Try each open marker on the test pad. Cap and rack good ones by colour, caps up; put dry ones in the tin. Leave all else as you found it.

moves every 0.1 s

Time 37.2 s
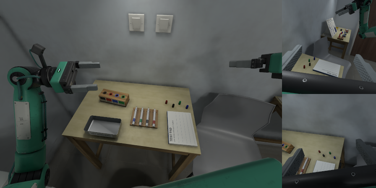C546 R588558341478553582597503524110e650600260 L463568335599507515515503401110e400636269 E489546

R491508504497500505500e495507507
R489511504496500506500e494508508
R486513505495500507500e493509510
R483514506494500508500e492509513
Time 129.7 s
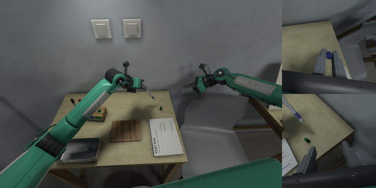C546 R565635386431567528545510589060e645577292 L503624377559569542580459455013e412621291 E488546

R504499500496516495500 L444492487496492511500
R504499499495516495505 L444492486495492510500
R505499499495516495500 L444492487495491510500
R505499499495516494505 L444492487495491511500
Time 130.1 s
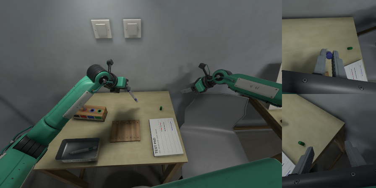C546 R568635386444574538566512574070e647573290 L479621372542579544590469469013e397617288 E489546

R505500499495516494500 L443491486495491511500
R503499499497513496500 L444491486495491511500
L444491486496491511500
L443491486496490511500e475487490
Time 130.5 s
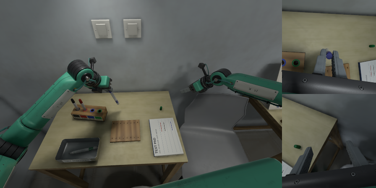C546 R569635386453578542576511564070e648571290 L455617366523587544597483483013e384611284 E489546

L442491486495491511500
R500499499 L443491486495491511500
L443490486495491511500
L454498488496492509500
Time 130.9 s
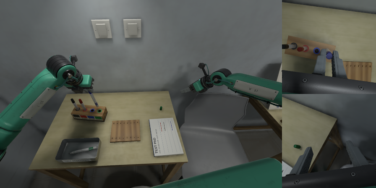C546 R569635387453578542576511564070e648571290 L431614361504592540600497497013e373605279 E489546

L471510492498495505500
L487515496499498503500
L495508498
hold
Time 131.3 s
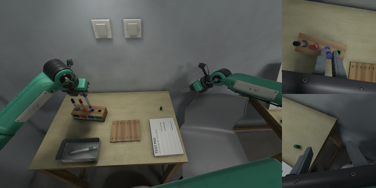C546 R569635387453578542576511564070e648571290 L426618360499592538600501500013e369604275 E489546

hold
L499500499
hold
R499498499
Re498497504
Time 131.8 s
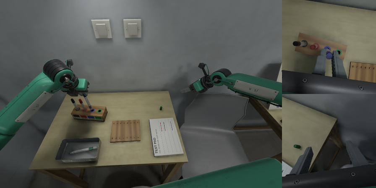C546 R569635387453578542576511564070e648571290 L426618360499592538600501500013e369604275 E489546

R499498498
hold
hold
R499499499
L500500499
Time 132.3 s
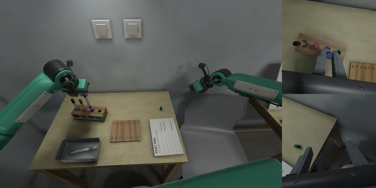C546 R569635386453578542576511564070e648570290 L426619360499592538600501500013e369605275 E489546

L501501500
L501503500
L500505499
L500505499
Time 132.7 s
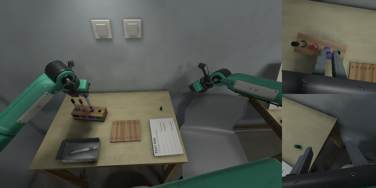C546 R569635386453578542576511564070e648570290 L427620360499592538600501500013e370605274 E489546

L499505499
L499505499
L499505499
L500504499
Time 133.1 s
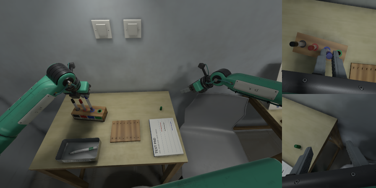C546 R569635386453578542576511564070e648570290 L427623360499592538600501500013e370606274 E489546

hold
hold
hold
L499509498
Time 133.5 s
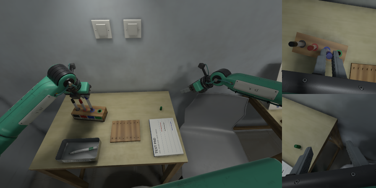C546 R569635386453578542576511564070e648570290 L427623360499592538600501500013e370606274 E489546

L499519498
L499524499
L499521500500500499514
L499513499
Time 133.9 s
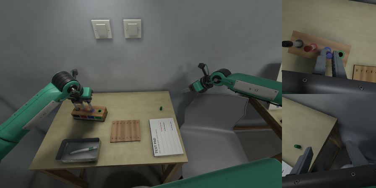C546 R569635386453578542576511564070e648570290 L427633360499593538600501500021e370610271 E489546

hold
hold
L500496499
L497478499500499500500
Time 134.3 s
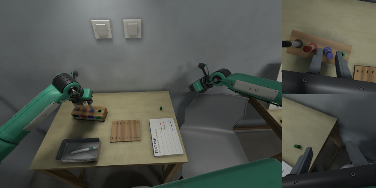C546 R569635386453578542576511564070e648570290 L426633360500593538600500500027e370610270 E489546

L491460500501498500515
L476459504502496500500
L462467507502493500519e489485499
L453473509502492500500e488487495
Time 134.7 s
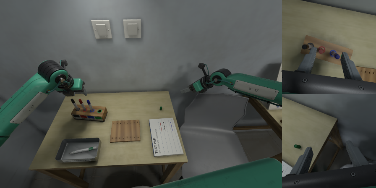C546 R569635386453578542576511564070e647570290 L417618362497592540600500506056e366603272 E488546

L451475509502491500514
L450475509503491501500
L453476508503492501500
L471484505502495500500
